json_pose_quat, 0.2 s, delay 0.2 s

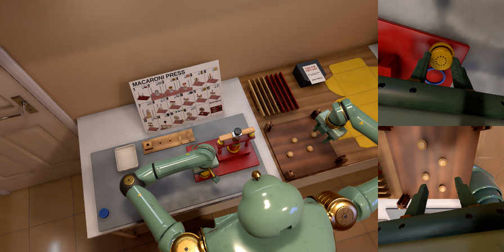R 385 -407 182, 0 0 -100, -97 -23 0, 50. L 403 99 63, 1 0 -100, -6 100 0, 39. Base. Camera 75 193 1240, 43 -6 -90, -26 -96 -5
{"right": {"position": [0.385, -0.407, 0.182], "rotation": [0.001, -0.783, 0.622, 0.001], "gripper": 0.050}, "left": {"position": [0.403, 0.099, 0.063], "rotation": [0.004, -0.029, 1.000, 0.000], "gripper": 0.039}, "base": [0.000, 0.000, 0.000]}

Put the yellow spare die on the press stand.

{"left": {"position": [0.404, 0.099, 0.055], "rotation": [0.000, -0.029, 1.000, -0.001], "gripper": 0.027}}
